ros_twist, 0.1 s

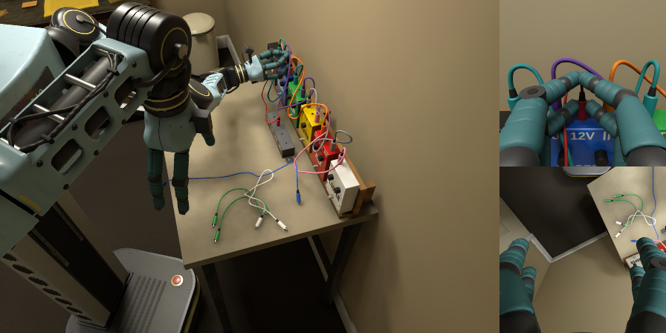R 410 -31 445, 0 0 -100, 0 100 0, 112, tips 19 -66 131, 19 66 131, -19 66 131, -19 -66 131. L 459 648 170, 87 48 11, 48 -88 -2, 0, tips 19 1 131, 19 -8 132, -19 -11 131, -19 10 131. Base. Camera 604 -349 888, -17 60 -78, 97 23 -4

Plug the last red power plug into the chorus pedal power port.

right_twist: {linear: {x: 0.000, y: 0.000, z: 0.000}, angular: {x: 0.00, y: 0.00, z: 0.00}}
right_gripper: {position: 0.112}
right_thumb: {thumb_x: 0.000, thumb_y: 0.000, thumb_z: 0.000}
right_index: {index_x: 0.000, index_y: 0.000, index_z: 0.000}
right_middle: {middle_x: 0.000, middle_y: 0.000, middle_z: 0.000}
right_ring: {ring_x: 0.000, ring_y: 0.000, ring_z: 0.000}
left_twist: {linear: {x: 0.000, y: 0.000, z: 0.000}, angular: {x: 0.00, y: 0.00, z: 0.00}}
left_gripper: {position: 0.000}
left_thumb: {thumb_x: 0.000, thumb_y: 0.121, thumb_z: 0.029}
left_index: {index_x: 0.000, index_y: -0.161, index_z: 0.050}
left_middle: {middle_x: 0.000, middle_y: -0.131, middle_z: 0.050}
left_ring: {ring_x: 0.000, ring_y: 0.131, ring_z: 0.050}
cmd_vel: {linear: {x: 0.000, y: 0.000}, angular: {z: 0.00}}
